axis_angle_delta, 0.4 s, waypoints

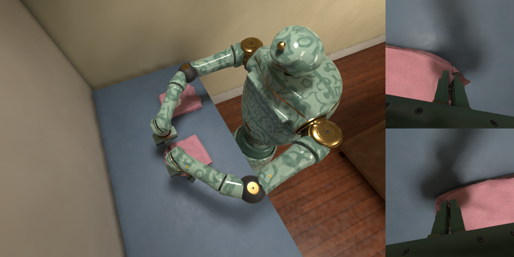R 598 -77 89, 1 0 -100, -100 -6 -1, 5. L 584 89 86, 0 1 -100, 100 7 0, 6. Base. Camera 600 319 971, -16 -43 -89, -92 38 -2

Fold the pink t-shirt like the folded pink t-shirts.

right position: -0.1 0.1 0.1; rotation: 0.10 0.89 0.45 0.1; gripper: 0.6
left position: -0.1 0.0 0.1; rotation: 0.07 0.99 -0.10 0.2; gripper: 0.7
base: 0.0 0.0 0.0
